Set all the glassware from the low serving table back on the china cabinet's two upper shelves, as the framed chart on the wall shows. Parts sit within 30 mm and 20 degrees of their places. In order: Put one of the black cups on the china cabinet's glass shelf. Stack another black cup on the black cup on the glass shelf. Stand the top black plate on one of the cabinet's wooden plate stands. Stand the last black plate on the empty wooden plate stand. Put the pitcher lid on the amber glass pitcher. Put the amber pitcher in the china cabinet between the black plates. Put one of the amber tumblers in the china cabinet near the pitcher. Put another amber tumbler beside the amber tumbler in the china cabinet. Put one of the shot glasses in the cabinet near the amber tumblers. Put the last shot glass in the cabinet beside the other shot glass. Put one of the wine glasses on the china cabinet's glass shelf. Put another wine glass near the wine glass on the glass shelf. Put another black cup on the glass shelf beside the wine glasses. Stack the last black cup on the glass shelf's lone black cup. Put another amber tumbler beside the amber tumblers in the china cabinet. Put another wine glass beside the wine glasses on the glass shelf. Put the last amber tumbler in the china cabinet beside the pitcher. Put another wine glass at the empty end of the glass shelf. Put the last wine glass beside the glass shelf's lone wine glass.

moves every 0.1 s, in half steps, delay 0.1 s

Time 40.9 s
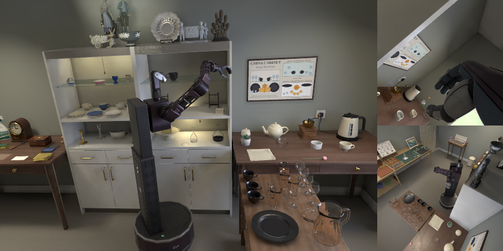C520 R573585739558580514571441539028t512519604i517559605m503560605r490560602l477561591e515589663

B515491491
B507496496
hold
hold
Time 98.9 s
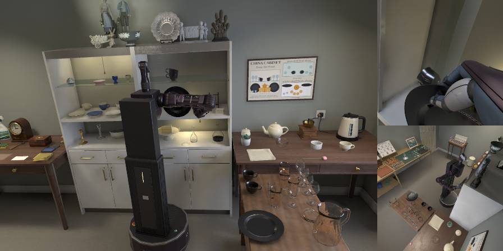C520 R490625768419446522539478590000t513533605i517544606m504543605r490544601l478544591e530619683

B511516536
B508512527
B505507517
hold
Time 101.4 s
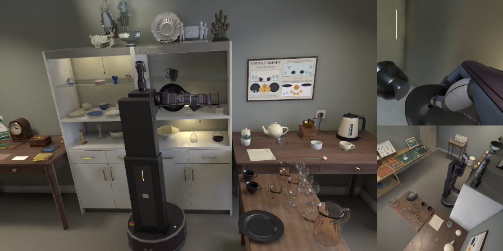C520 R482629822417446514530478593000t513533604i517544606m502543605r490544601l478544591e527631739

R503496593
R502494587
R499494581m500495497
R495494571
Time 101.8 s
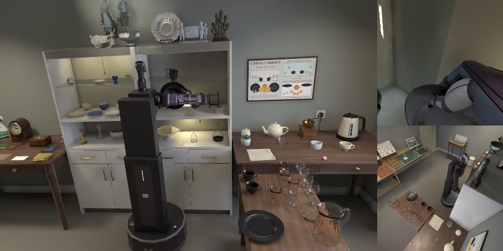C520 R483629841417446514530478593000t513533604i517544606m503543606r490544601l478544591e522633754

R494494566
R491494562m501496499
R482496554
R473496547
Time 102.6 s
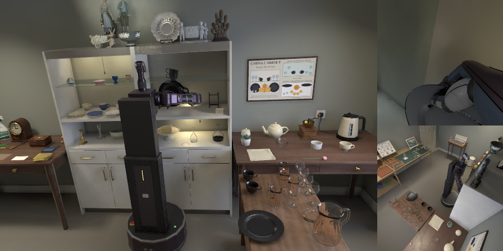C520 R476629863417446515531478593000t513533604i517544606m503543606r490544601l478544591e510637773

R449496500
R448496502
R447498504
R448496502
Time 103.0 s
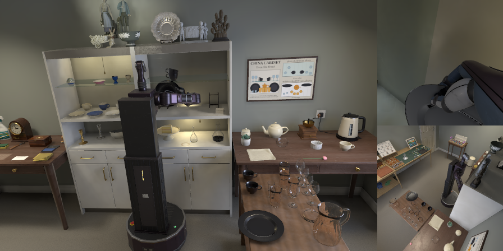C520 R466629863417446515531478593000t513533604i517544606m503543605r490544601l478544591e508637775

R452500499
R455506497
R471512494
R483518493
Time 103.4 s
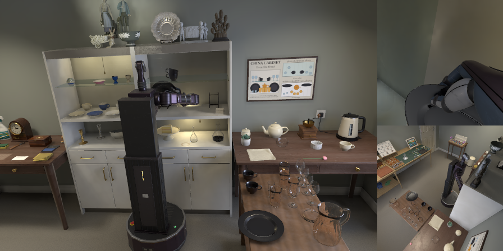C520 R457630864417446515531478593000t513533604i517544606m503543605r490544601l478544591e505639777

R494516499496500502500
R497512505491500504500
R496510511489500503500
R495510516487500502500
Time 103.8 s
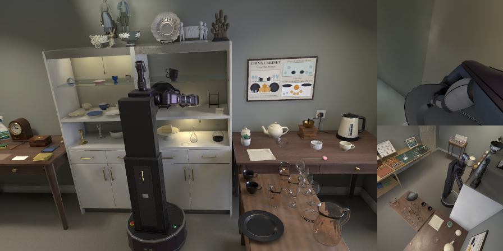C520 R456632864418446516531480593000t513533604i517544606m503543605r490545601l478544591e505641777

R495512516487498502500
R496512514486498504500
R496512514487500502500
R496512514486500501500
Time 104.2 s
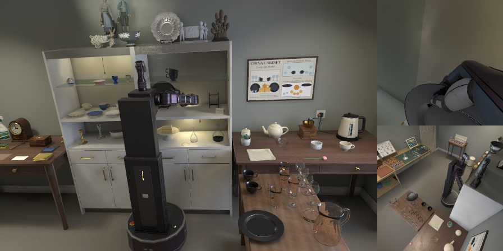C520 R457632867418446520531488594000t514534604i518545606m503544605r490545601l478544591e504640778

R496512514486500501500
R496512514487500502500
R496512514487500502500
R496510511487498502500
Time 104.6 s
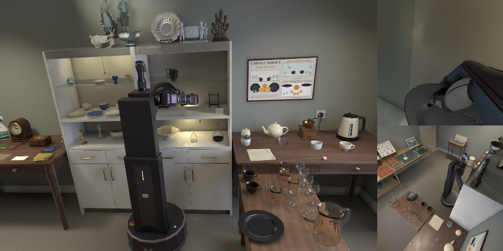C520 R457633870419447524531495595000t514534604i518545606m503544605r490545601l478544591e504639779

Rt504533481i498478489m500493497r500496498l499500500
R496506500
hold
Rt503533481m501495498
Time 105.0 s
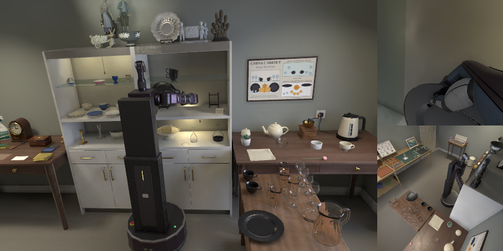C520 R457634872419448526531500595000t514533604i518545606m503543606r490545601l477544591e504638779

hold
R497506498498500496500t501518493i499489496m500498499r500498499
Rt501500500i500499500m499500500r500499500
R497504498t500498500i500503500m499502500r500502500l500502500
Rt500496500i500506501m500504500r500504500l500505500
Rt499491499i500510499m500508500r500509500l500510500
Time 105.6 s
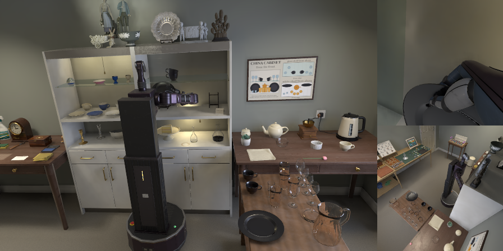C520 R457634872418449527531500595002t514531605i518546607m502544606r489545601l477544591e504638779

Rt499486499i500517498m501511499r500512501l500513501
R509500496t499490500i500507498m501511500
R529498494t499495500i500506499r500506501l500507500
R548496493t499500500m500504500
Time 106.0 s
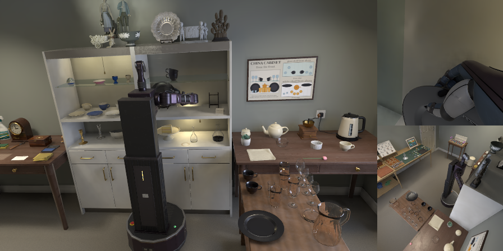C520 R457635872418449527531501595024t513520604i518558605m503555605r489557602l477557592e504638779

R558496492501502498500t500501500i500501500
R554498476t500501500l500501500
R547500444e548484447
R530500406498500499500
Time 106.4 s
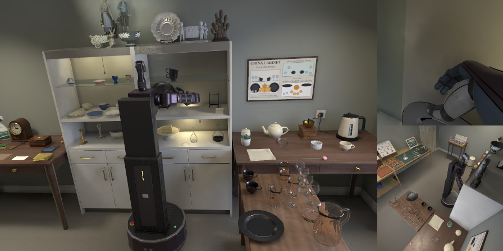C520 R468634870418450527532500595027t512519604i518559605m503559605r489559602l477560592e508636776

R510500376
R495500358
R488502351
R487502353
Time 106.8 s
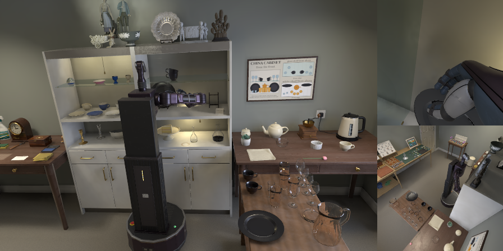C520 R472635849418450529532502595027t513520604i518559605m503559605r489559602l477561592e521634757

R487502353e532480391
R489502354e525472391
R489502354
R486502357
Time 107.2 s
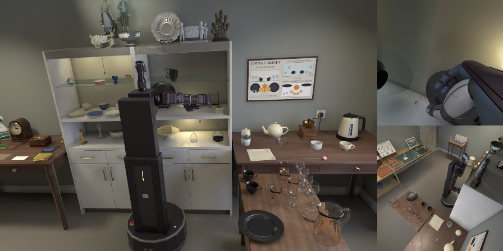C520 R470635820418450529533502595027t513520604i518559605m503559605r489559602l477561592e528631735

R489502366
R490502387
R491502416
R493500449
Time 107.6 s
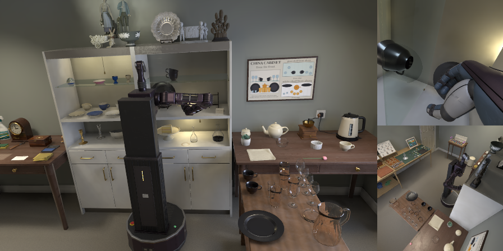C520 R469636793418450529533502595027t513520604i518559605m503559605r489559602l477561592e528624715

hold
hold
hold
R497500501
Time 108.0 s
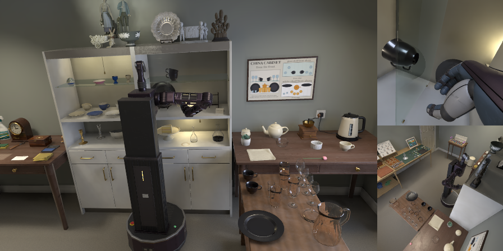C520 R468636787418450528532501595027t513520604i518559605m503559605r489559602l477561592e528622710

hold
B499497497
B498493492
B497488485
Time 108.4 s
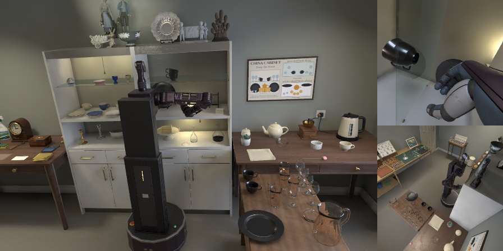C520 R469636787418450528532501595027t513520604i518559605m503559605r489559602l477561592e528622710

B496483479
B494478474
B493473468
B491468462
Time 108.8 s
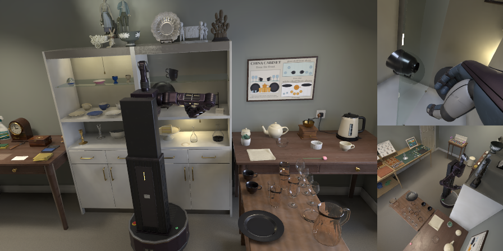C520 R479636780420450533537501593027t513520604i518559605m503559605r489559602l477561592e534622700

R498500499 B490464458
B488460453
B487456448
B486453443
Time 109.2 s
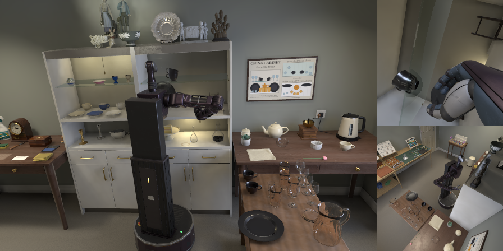C520 R501636764424450542548501588027t513520604i518559605m503559605r489559602l477561592e545622677

B485450440
B484446436
B483444433
B482442430
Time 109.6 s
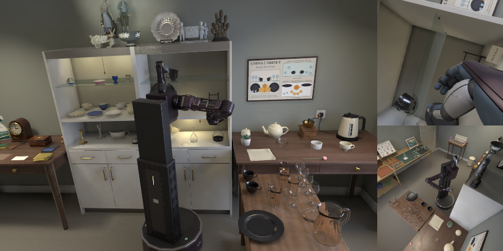C520 R528636737433450555563501578027t513520604i518559605m503559605r489559602l477561592e556622644

B481441429
B481439427
B481438426
B481438425
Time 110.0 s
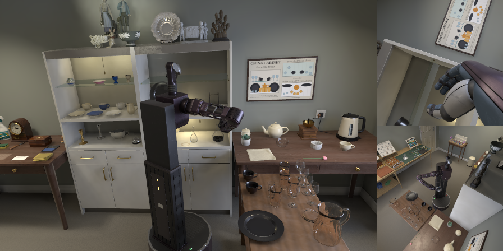C520 R553636698446450568578501563027t513520604i518559605m503559605r489559602l477561592e561622601

B480439426
B480439427
B481439427
B482441429
